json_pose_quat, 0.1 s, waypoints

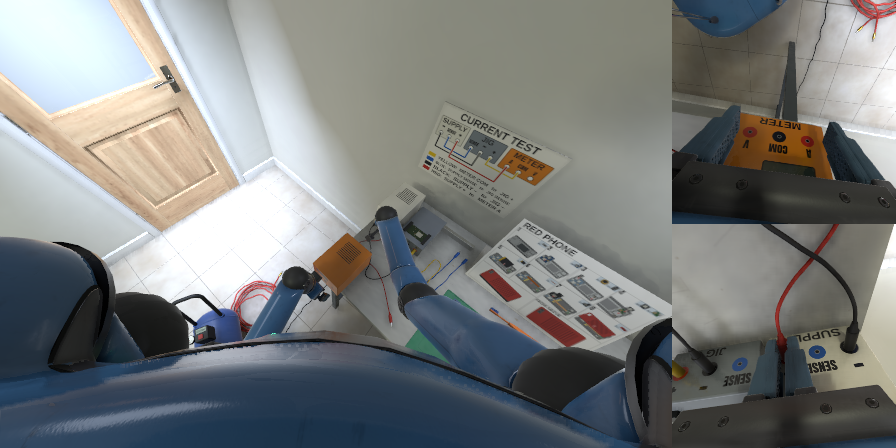R 612 -164 46, 28 -22 -94, 62 78 0, 10. L 330 108 64, 20 -16 -97, 62 78 0, 94. Base. Camera 101 7 906, 52 6 -85, 12 -99 0
{"right": {"position": [0.612, -0.164, 0.046], "rotation": [0.169, 0.326, 0.928, -0.058], "gripper": 0.010}, "left": {"position": [0.330, 0.108, 0.064], "rotation": [0.122, 0.326, 0.936, -0.044], "gripper": 0.094}, "base": [0.000, 0.000, 0.000]}

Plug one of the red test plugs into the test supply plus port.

{"right": {"position": [0.610, -0.163, 0.047], "rotation": [0.166, 0.332, 0.927, -0.059], "gripper": 0.000}, "left": {"position": [0.329, 0.110, 0.065], "rotation": [0.123, 0.326, 0.936, -0.045]}, "base": [0.000, 0.000, 0.001]}
